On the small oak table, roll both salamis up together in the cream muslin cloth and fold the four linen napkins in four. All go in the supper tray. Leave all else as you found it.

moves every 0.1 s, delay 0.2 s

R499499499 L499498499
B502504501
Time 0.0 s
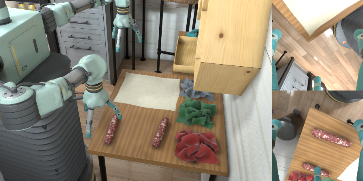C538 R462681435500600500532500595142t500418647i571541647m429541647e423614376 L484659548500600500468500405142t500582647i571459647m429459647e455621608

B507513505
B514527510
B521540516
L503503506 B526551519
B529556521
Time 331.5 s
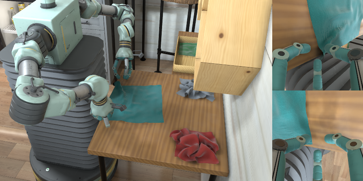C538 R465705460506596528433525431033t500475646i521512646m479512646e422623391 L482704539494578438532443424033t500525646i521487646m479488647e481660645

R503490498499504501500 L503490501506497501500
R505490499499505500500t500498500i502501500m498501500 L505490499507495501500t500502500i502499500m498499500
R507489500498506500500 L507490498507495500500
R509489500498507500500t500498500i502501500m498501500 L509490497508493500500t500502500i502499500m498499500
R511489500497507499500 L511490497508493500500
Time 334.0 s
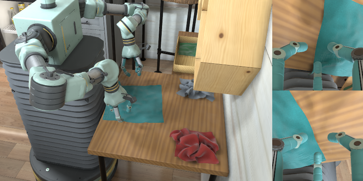C538 R483697459522597508414523455046t500469647i527516647m473516647e436616396 L497697535518596477566471430046t500531647i527485646m473485647e504648617

R510511509496501494500 L495511493506489494500e512488465
R509511509496501494500 L495511493506489494500e512484463
R509511509496501494500 L494511493506489495500e511484462
R510511509496500494500 L494512493506489495500e510484461
R509511509496500495500 L495511494506489495500e508485461
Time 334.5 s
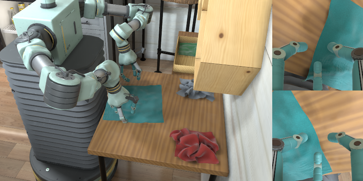C538 R488702462529596502415527455046t500469647i527516647m473516647e444619400 L495702533528595489574471439046t500531647i527485646m473485647e509645603

R507509507497500496500 L496510496e505489472
R503508504 L498508498e502494484
R500506502 L499507500e501495495
R499506501 L499506501e500497498
R499506501 L499506501500500500500e500498498
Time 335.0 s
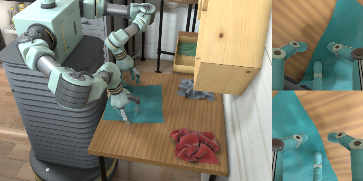C538 R491706464534594498417530454046t500469647i527516647m473516647e451622405 L494706531534594498579470446046t500531647i527485646m473485647e512639590

R499506501 L499506501e500498498
hold
R500501501
R503500500 L502501501
R506500500 L506500501e500495502
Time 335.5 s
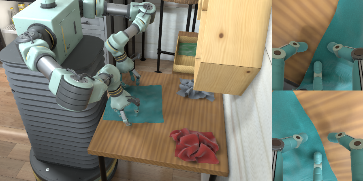C538 R491708464535594498417530454045t500469647i527516647m474515646e451624405 L494709531534594498579470446045t500531647i527485646m474485646e512638588

R508500500m498501501 L508500501m499498501
R509499500 L509500501m498498501
R509499500 L509500501
R509499501 L510500501
R509500501m497501501 L510500500m497498501
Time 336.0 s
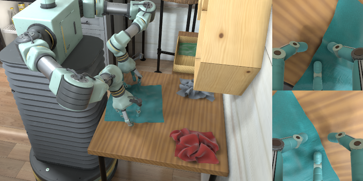C538 R493709464534594498416530454045t500469647i527516647m474515646e452624405 L496709531534594498579471446045t500531647i527485646m475485646e512636589

R509500501 L509500500
R509500500 L509500500m497497501
R509500500 L509500501
Rm497502502 Lm497498502
Lm497498502
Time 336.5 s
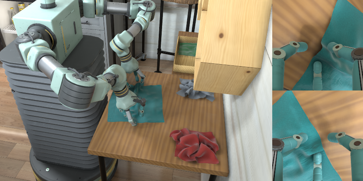C538 R497708464534594498417530454045t500469647i527516647m474515646e453624406 L500709530534594498579471446045t500531647i527485646m474484646e512636591

L501501501
hold
Lm497499501
Lm496499501
R501501500500500502500 L501502501500500501500
R502502500500500505500m496502501 L501502501500500505500
R503502500500500509500 L502503501501500509500m496498502
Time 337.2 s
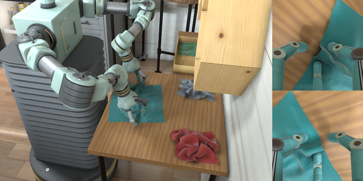C538 R498708464534594498416530454046t500469647i527516647m474515647e453624406 L501709530534594498579471446045t500531647i527485646m474484646e512636592

R503503500500500511500e511492510 L502503501501500511500
R503503500500500512500 L503503501501500512500
R502503500500500512500 L502503501500500512500
R502503500500501512500 L502504501500500512500
R502503500500501512500 L502504501500500512500m495497502
